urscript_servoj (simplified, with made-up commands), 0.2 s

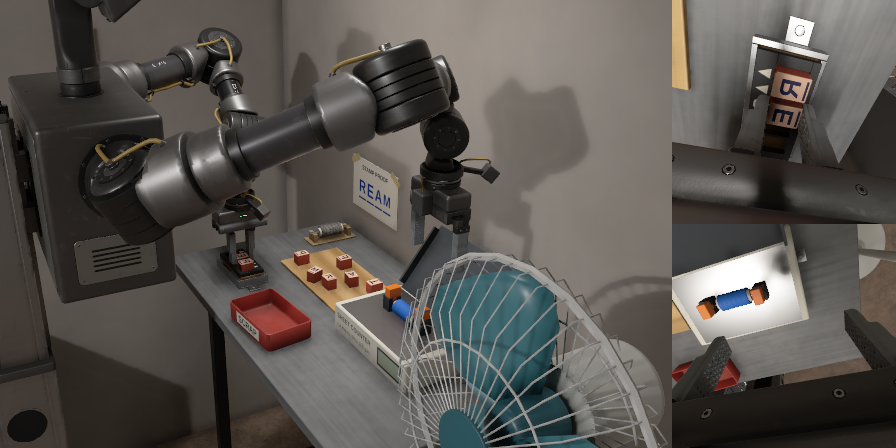R joints 120 31 -121 97 -72 23 153, 550 -272 244, 0 0 -100, 0 -100 0, 110. L joints 98 30 -125 131 -61 -14 -83, 376 228 52, 0 0 -100, -100 -4 0, 29. Torso joints 737. Camera -129 -1255 816, 41 82 -40, 90 -44 0
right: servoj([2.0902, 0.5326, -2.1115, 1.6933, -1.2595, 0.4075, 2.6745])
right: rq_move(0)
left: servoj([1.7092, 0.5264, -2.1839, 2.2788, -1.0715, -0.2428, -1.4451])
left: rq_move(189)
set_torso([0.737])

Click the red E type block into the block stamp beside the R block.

right: servoj([2.0894, 0.5309, -2.1119, 1.6902, -1.2596, 0.4086, 2.6730])
left: servoj([1.6998, 0.5271, -2.1856, 2.2713, -1.0683, -0.2499, -1.4529])
left: rq_move(255)
